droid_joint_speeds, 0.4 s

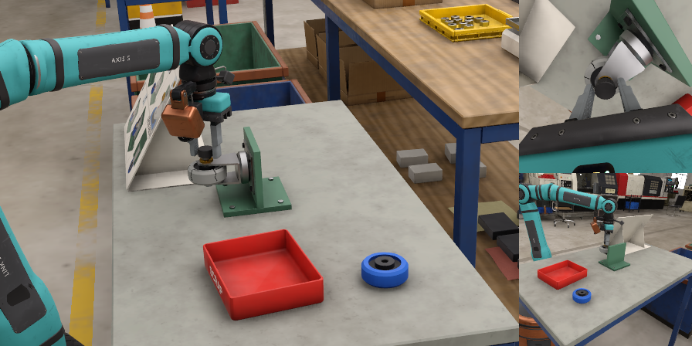R joints -26 -19 115 0 84 157, 417 176 121, 0 0 -100, 76 -65 0, 41. Camera 102 -1444 763, 23 89 -39, 96 -28 -6

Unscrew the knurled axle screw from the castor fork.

[0.00, 0.00, 0.00, 0.00, 0.00, 0.06, 0.99]
